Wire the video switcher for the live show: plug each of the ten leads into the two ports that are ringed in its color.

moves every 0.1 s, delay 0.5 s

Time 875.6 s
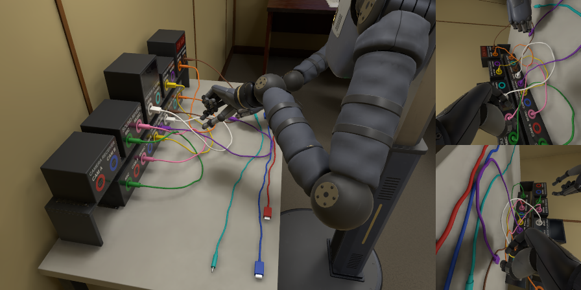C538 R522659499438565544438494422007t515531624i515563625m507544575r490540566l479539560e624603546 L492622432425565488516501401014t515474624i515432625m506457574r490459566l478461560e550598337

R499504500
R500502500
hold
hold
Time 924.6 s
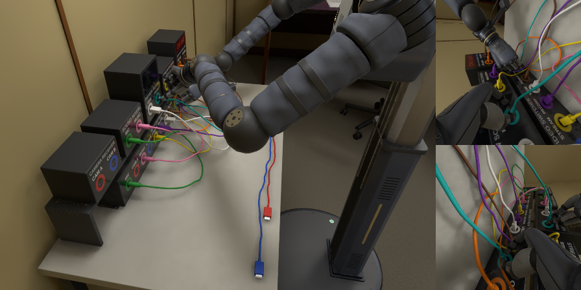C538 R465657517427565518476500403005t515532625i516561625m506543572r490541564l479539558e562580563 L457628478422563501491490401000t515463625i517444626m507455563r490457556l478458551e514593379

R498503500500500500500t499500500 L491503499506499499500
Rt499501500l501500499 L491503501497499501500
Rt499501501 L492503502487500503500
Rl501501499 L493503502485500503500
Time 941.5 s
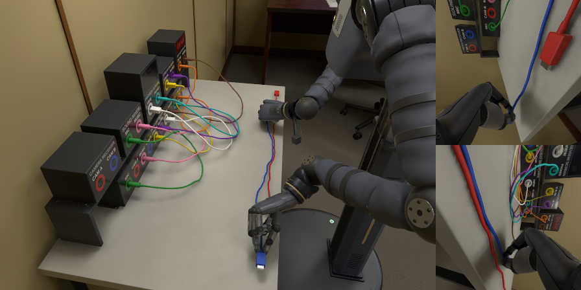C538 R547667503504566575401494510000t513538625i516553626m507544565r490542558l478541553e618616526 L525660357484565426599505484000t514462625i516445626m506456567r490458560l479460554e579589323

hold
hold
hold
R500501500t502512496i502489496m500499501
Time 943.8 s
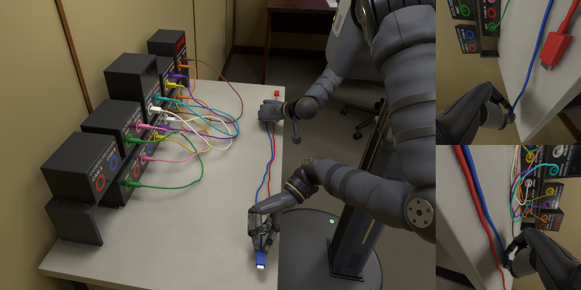C538 R547667503504566575401494510000t514538623i516556624m507544569r490540561l479539555e618616526 L525660357484565426599505484000t514462625i516445626m506456567r490458560l479460554e579589323

Ri501494498m500501498r500501499l500501499
hold
Rr499501499l500501499
hold
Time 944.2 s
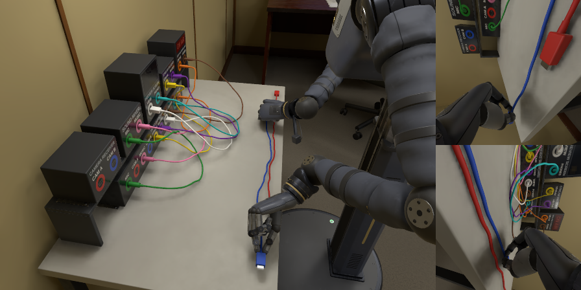C538 R547667504503566575401494510000t515538623i517555624m507544565r490541558l479540553e618616527 L525660357484565426599505484000t514462625i516445626m506456567r490458560l479460554e579589323

hold
R500501502
R500499502
R500497501r500501500
R500493500t501505499i500495499
R500490498t501502500i500498500m500500501l501500501
R500491498t501501500m500499503r500500502l501499502
R500492498t501503499m500499504r500499503l501499503
R500494499
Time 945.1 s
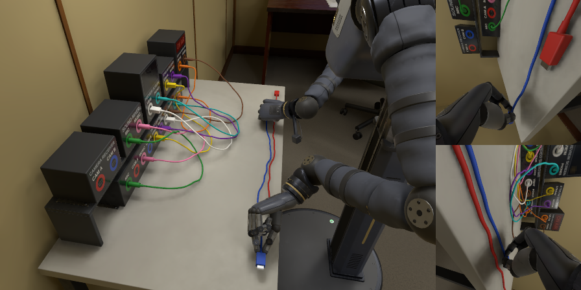C538 R547667504504566575401495510000t515539623i517556624m507545563r490542556l478542551e618615527 L525661357484565426599505484000t514462625i516445626m506456567r490458560l479460554e579589323

Rm500500502r500499502
hold
Rl500500501
hold
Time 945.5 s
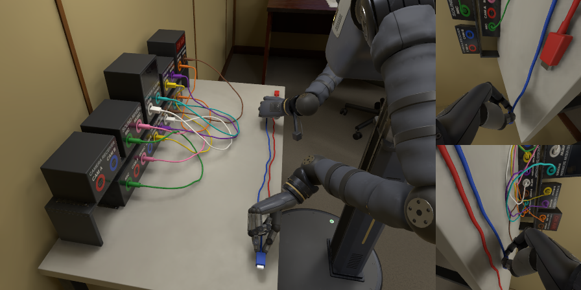C538 R547664504504566575401495510000t515538624i516556625m507545564r490543557l478541552e618615527 L525660357484565426599505484000t514462625i516445626m506456567r490458560l479460554e579589323

R500503500
R500507500
R500509500
R500510500
R499508500
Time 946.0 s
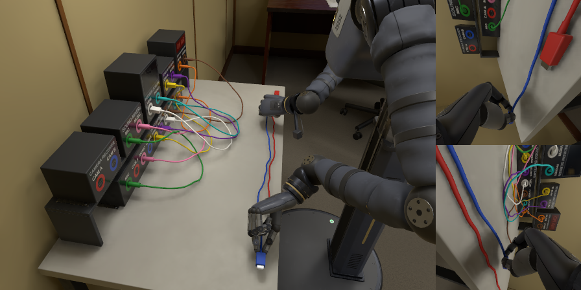C538 R547662503504566575401495510000t515538624i516556625m507544567r490541560l478541554e619615527 L525660357484565426599505484000t514462625i516445626m506456567r490458560l479460554e579589323

R499505500
R500502500
hold
hold
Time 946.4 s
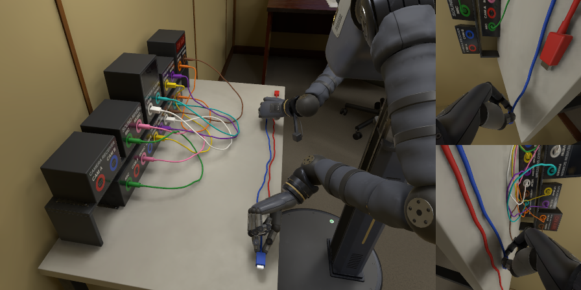C538 R547665503504566575401495510000t515538624i516556625m507544567r490541560l478541555e618615527 L525660357484565426599505484000t514462625i516445626m506456567r490458560l479460554e579589323

hold
Rt501502500m500500501r500500501l501499501
R500501500t501499500i500501500m500500502r500500502l500500502
Rt500496500i499504500m499501504l500500503
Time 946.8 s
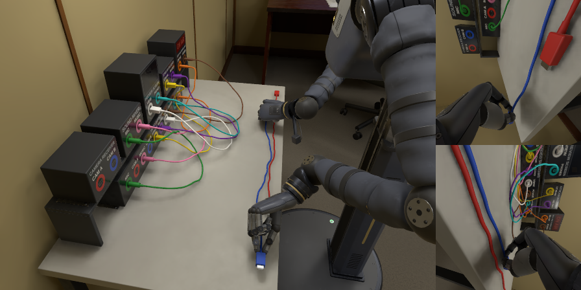C538 R547667503504566575401495510000t515538624i516556625m507544567r490541560l478541555e618616526 L525660357484565426599505484000t514462625i516445626m506456567r490458560l479460554e579589323

Rt500495501i499505501r500500502
Rt501495501m500500502r500500502
Rt502496501m500500502r500500502l500500501
Rt502496501r500500502
R501501500m500500502
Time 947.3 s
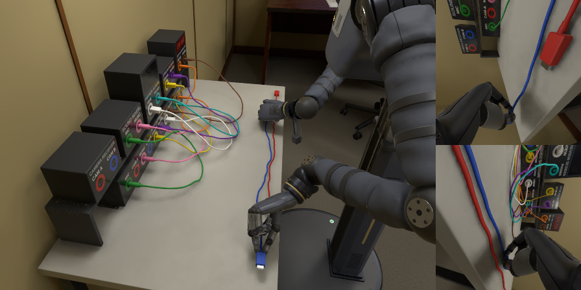C538 R547667503504566575401495510000t514538624i516556625m507544568r490541561l478540555e618616526 L525660357484565426599505484000t514462625i516445626m506456567r490458560l479460554e579589323

R501502500m500499501r500499501l501499501
Rt503497501m500499501r500499501
Rm500499501
Ri500500499
Rt504498500i500498499
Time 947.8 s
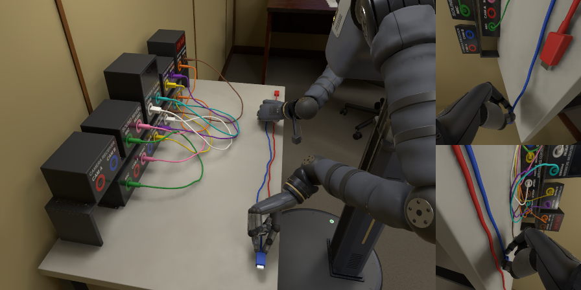C538 R547667503504566575401495510004t513534624i515561626m506545573r490541565l478540558e618616526 L525660357484565426599505484000t514462625i516445626m506456567r490458560l479460554e579589323

R500502501t503504500i501494500
Rt502505500i500496500
R501502502i501495500
Rt502505500i501493500
Rt501505500
Rt501505500i501492499
Rt501503499i501494498
Rt502508498i502489497m500500499r500500499
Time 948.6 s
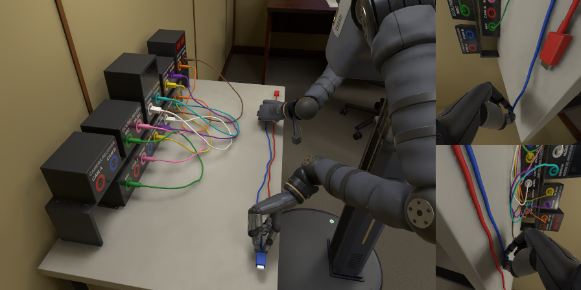C538 R547667503504566575401494510000t514536624i516558626m506543574r490540566l479539559e618616526 L525660357484565426599505484000t514462625i516445626m506456567r490458560l479460554e579589323

Rt502510497i502488496m500500497r500500497l500500498
hold
Rm500500497r500500497l501500497
Rm500500497r500500497
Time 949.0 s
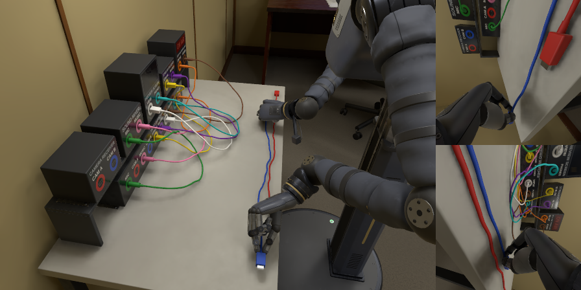C538 R547667503504566575401494510000t513539625i516555627m506543574r490540566l479539559e618616526 L525660357484565426599505484000t514462625i516445626m506456567r490458560l479460554e579589323

Rm500500497l500501498
Rm500500497r500501498l500501498
hold
Rr500501499
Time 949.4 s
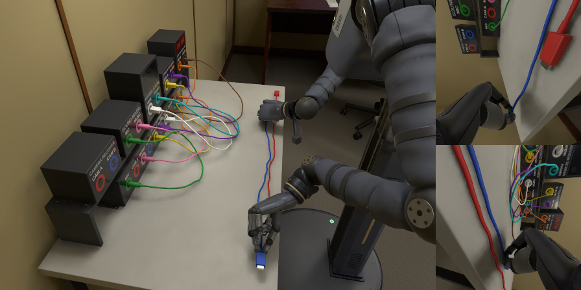C538 R547667503504566575401494510000t513539625i516555626m506544572r490540563l479539557e618616526 L525660357484565426599505484000t514462625i516445626m506456567r490458560l479460554e579589323

R501501502
hold
R500500502m500501499
R500498501
R500496500
R500493499r500501499l500500499
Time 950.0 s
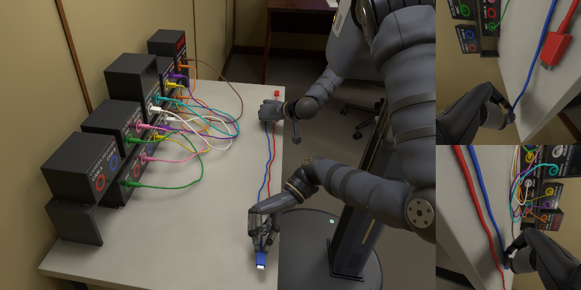C538 R547667503503566575401494510000t513539625i516555626m506544567r490541560l479540554e618616526 L525660357484565426599505484000t514462625i516445626m506456567r490458560l479460554e579589323

R500490499t502506498i502491497
R500490499
R500492500m500499501r500500501l500500501
hold
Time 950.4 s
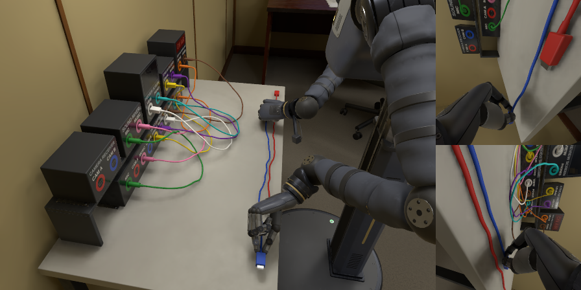C538 R547667504504566575401495510000t514540625i516555626m506544567r490541560l479540554e618616527 L525660357484565426599505484000t514462625i516445626m506456567r490458560l479460554e579589323

hold
R500501499
R500504500
R500508500
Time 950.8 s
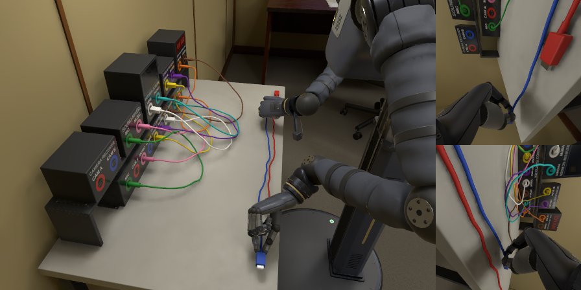C538 R547663503504566575401495510000t514539625i517555626m506545566r490542559l478540553e619615527 L525660357484565426599505484000t514462625i516445626m506456567r490458560l479460554e579589323

R500510500e496501501
R500509500
R499506501
R500504500
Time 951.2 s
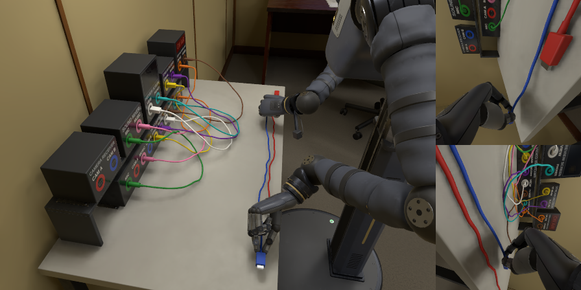C538 R547662503504566575401495510000t514539625i517555626m506544567r490542560l478540554e619615527 L525660357484565426599505484000t514462625i516445626m506456567r490458560l479460554e579589323

hold
hold
R500501500
Rt501507498i501490497
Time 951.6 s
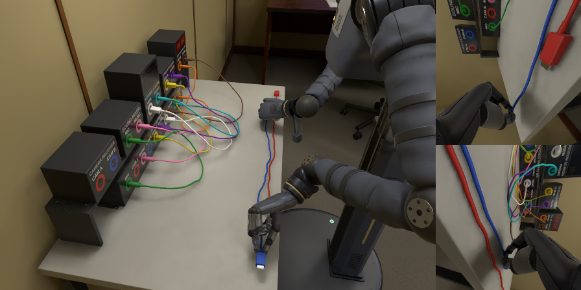C538 R547666503504566575401495510000t514539625i517555626m506544567r490542560l478540554e618616527 L525660357484565426599505484000t514462625i516445626m506456567r490458560l479460554e579589323

hold
Rt501504499i500493498m500500502r500499501l501500501
Rt502499499i500501499m500500505r500500502l501499503
Rt501495499i499505499m500500506r499501504
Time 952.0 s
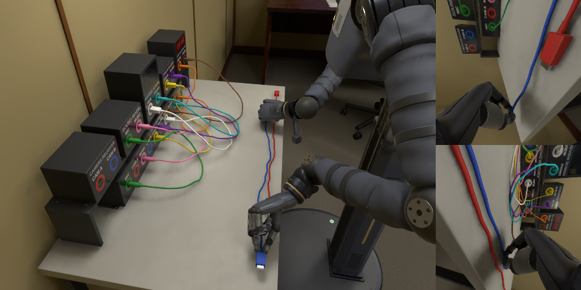C538 R547667503504566575401494510000t514539625i517555626m506544567r490542560l478540554e618616527 L525660357484565426599505484000t514462625i516445626m506456567r490458560l479460554e579589323

Rt501495500i499506499m500500505r499501503l500498503
Rt501495500i499506499m500500502r500500502l500500502
Ri500503500l500500502
Rt502497500i500501500r500499501
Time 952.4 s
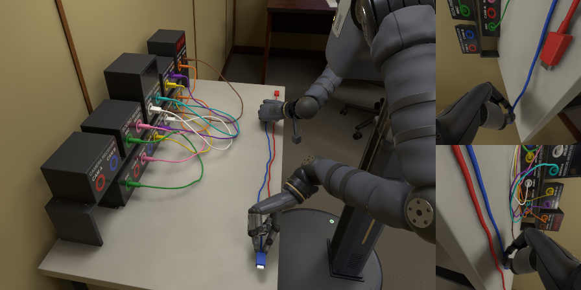C538 R547667503504566575401495510000t514539625i516554626m506544568r490542560l478540555e618616527 L525660357484565426599505484000t514462625i516445626m506456567r490458560l479460554e579589323

hold
R500500502r500499501
R501500504t502499501
R501501505r500499501
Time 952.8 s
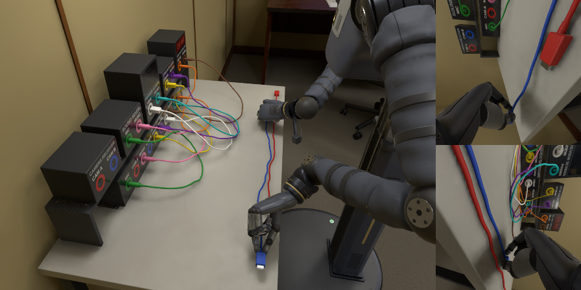C538 R547667503504566575401495510003t514534624i516560625m506543574r490542564l479539558e618616527 L525660357484565426599505484000t514462625i516445626m506456567r490458560l479460554e579589323

R501502505
R500502504
R500501502t503500500
hold
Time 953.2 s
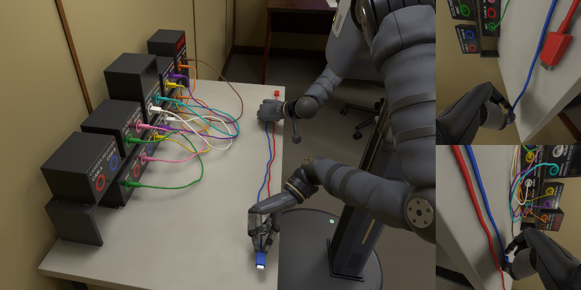C538 R547667504504566575401495510005t515532624i516561625m506543574r490541565l479539559e618616527 L525660357484565426599505484000t514462625i516445626m506456567r490458560l479460554e579589323

hold
Rt501505500i500496500
R500502501
Rt501505500i500496500
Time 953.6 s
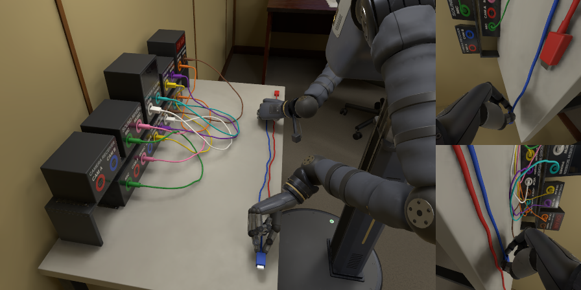C538 R547667505504566575401495510005t514532624i516561625m506543574r490540566l479539560e618615528 L525660357484565426599505484000t514462625i516445626m506456567r490458560l479460554e579589323

Rt502505500i501496500
Rt502505500i501495500
Rt501506500
Rt502506498i501494498
Rt502511496i502489496m500500497r500500498l500501498
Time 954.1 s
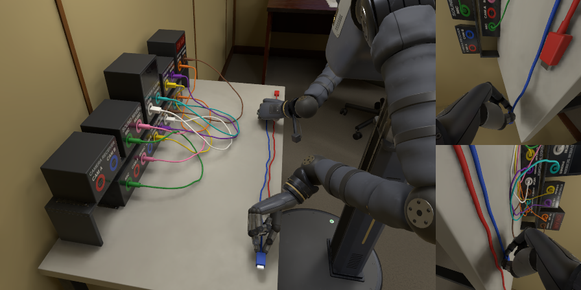C538 R547667505504566575401495510000t513535624i516558625m506543574r490540566l479539560e618615528 L525660357484565426599505484000t514462625i516445626m506456567r490458560l479460554e579589323

Rt502513495i502486495r500500497l501500497
Rt502513496m500500497r500500497l501501497
Rm500500497r500500497l501501497
Rm500500497r500500497
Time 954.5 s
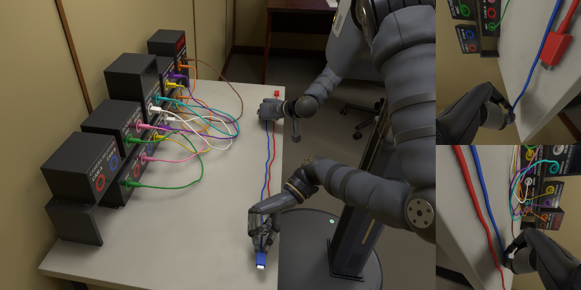C538 R547667505504566575401494510000t514538625i516556626m506543574r490540566l479539560e618615528 L525660357484565426599505484000t514462625i516445626m506456567r490458560l479460554e579589323

hold
Rm500500497r500500497l500500498
hold
Rm500500497r500501497l500500498
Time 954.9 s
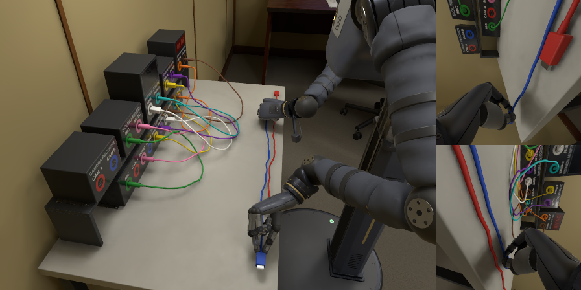C538 R547667505504566575401494510000t514539625i516556626m506543571r490540563l479540556e618615528 L525660357484565426599505484000t514462625i516445626m506456567r490458560l479460554e579589323

hold
R500500500m500500497r500501498l500501498
R500498500
R500495500t502511496i502488496m500501498r500501499
R500492499t501508498i501491498m500501500r499502500
R500490499t501507498i501492498m500500502r500501501l500500501
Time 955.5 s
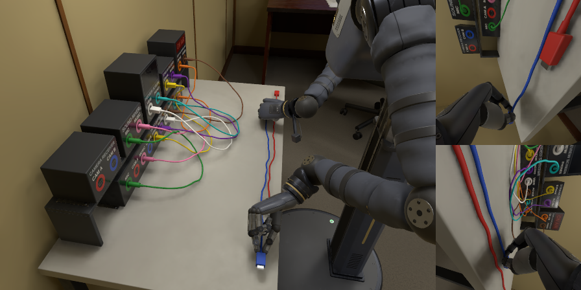C538 R547667505504566575401494510000t514539625i516556626m506544566r490540559l479540553e618615528 L525660357484565426599505484000t514462625i516445626m506456567r490458560l479460554e579589323

R500491499m500500503r500500502l501499502
R500493500m500500503r500499503l501499503
R500495500m500500502
hold
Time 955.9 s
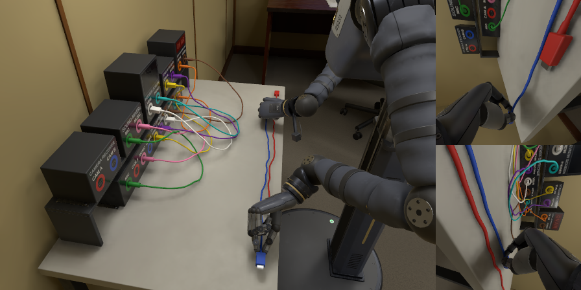C538 R547666505504566575401495510000t514539625i516556626m507544563r490542556l478541551e618615528 L525660357484565426599505484000t514462625i516445626m506456567r490458560l479460554e579589323

hold
hold
R497496499500498500500 L498497501500502500500
R493491497500496500500 L495494502500504500500
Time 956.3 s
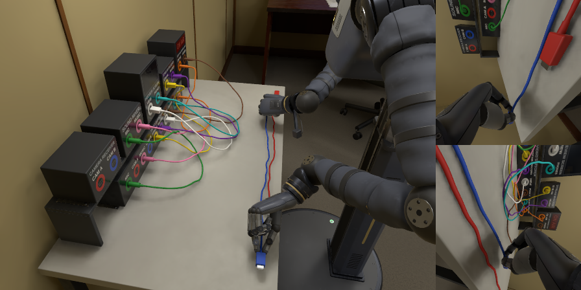C538 R547662505504566575401495510000t514538625i516556626m507544566r490542559l479540554e619615529 L525660357484565426599505484000t514462625i516445626m506456567r490458560l479460554e579589323

R486483494500492500500 L489489502500507500500
R480477492500488500500 L484484503500510500500
R476473490500485500500 L480479504500513500500
R474471488500484500500e481499511 L477476505501515500500
R473472483500485500500e478501507 L475475506501516500500
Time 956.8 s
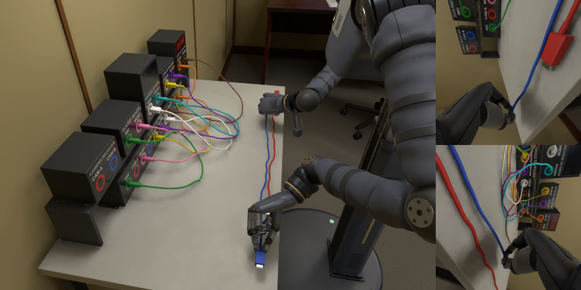C538 R546661505502566575400495508000t514538625i516556626m507544567r490542560l479540554e619615529 L524660358483565426598505482000t514462625i516445626m506456567r490458560l479460554e579588322

R473476479500485500500 L475475507500516500500
R477482477500483500500 L474477509500516500500
R481487476500482500500 L475479509500515500500
R482491473500482500500t501508498i501492498m500500501 L479483509500515500500
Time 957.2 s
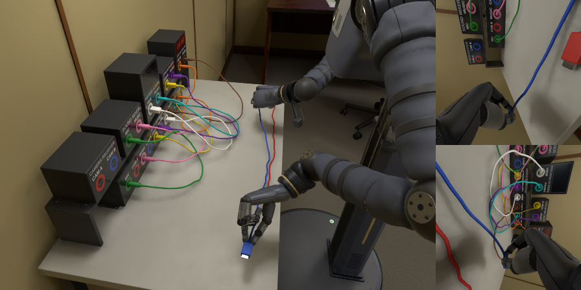C538 R537650501489566574401495489000t514538625i516556626m507544567r490542560l479540554e615614532 L516652359471565430594505466000t514462625i516445626m506456567r490458560l479460554e575582318

R481493468499481501500 L484487508500516500500
R481495465499481501500i501492497 L486490508501516500500
R481495464500482500500t502510497i502490497m500500499e475502496 L486491508501516500500
R480495464500482500500t502512497r500500499l500500499e472501496 L485491508500516500500
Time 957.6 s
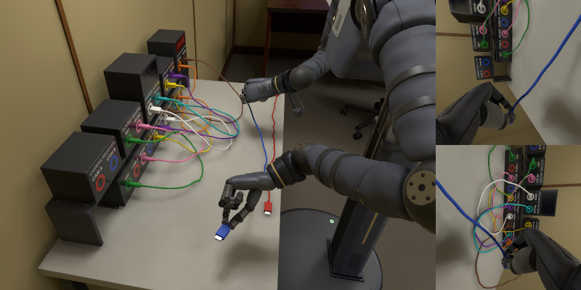C538 R526641491471566570406495466000t514538625i516556626m507544567r490542560l479540554e606615534 L505642363456566439583505445000t514462625i516445626m506456567r490458560l479460554e567570313

R480496464499481500500t502512496i502488496m500500498r500501498 L485492508500516500500
R482497466499481500500t502513496i502487496m500500497l500501498 L485492509501516500500
R483499468500481500500t502514495i502486495r500501498 L485492510501516500500
R484501468499483500500m500501498r500501498l500501498 L484493511500516500500
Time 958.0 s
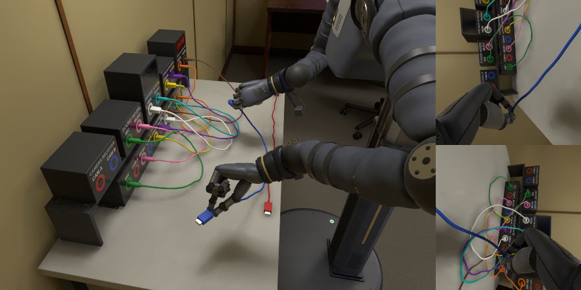C538 R517638477453566559419495442000t514539625i516555626m506544568r490542560l479540554e598616533 L497636367443566451568505427000t514462625i516445626m506456567r490458560l479460554e563560310

R484503466499484500500 L484493511500516500500
R484505464500484499500 L484493511501515500500i502509498l500500501
R484507463500484500500e470495490 L484493510501515500500
R484510464499484500500 L484494510500516500500
